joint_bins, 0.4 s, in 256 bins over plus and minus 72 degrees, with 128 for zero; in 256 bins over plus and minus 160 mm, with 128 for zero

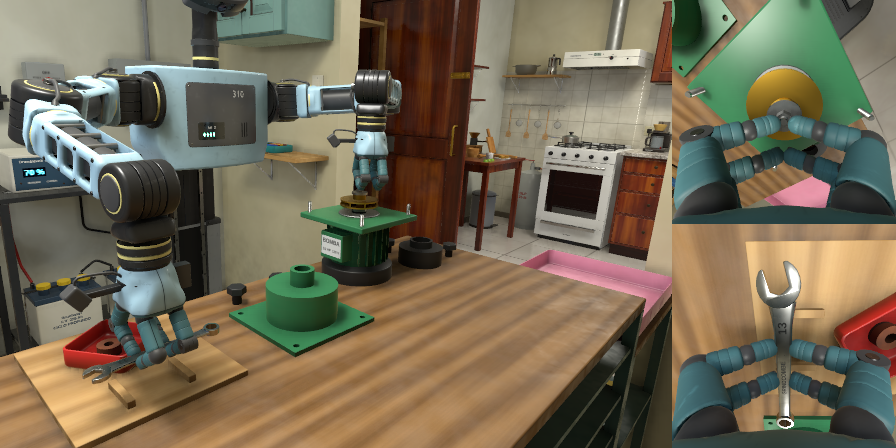R joints 85 51 -101 54 -84 76 7, 564 -445 928, 0 0 -100, -100 6 0, 8, tips 19 -12 109, 19 11 107, -19 11 107, -19 -11 108. L joints 95 33 -89 97 -86 93 -158, 478 102 1060, 0 0 -100, -74 67 0, 6, tips 18 11 108, 19 -11 108, -19 -7 108, -19 7 108. Torso joints 752. Base. Camera 1072 -701 1253, -63 74 -25, 76 65 3

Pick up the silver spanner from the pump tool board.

128 128 128 128 128 128 128 0 128 129 127 128 128 129 128 128 129 128 128 128 129 131 127 136 129 127 222 31 128 129 129 128 127 129 128 124 129 128 132 129 128 128 128 128
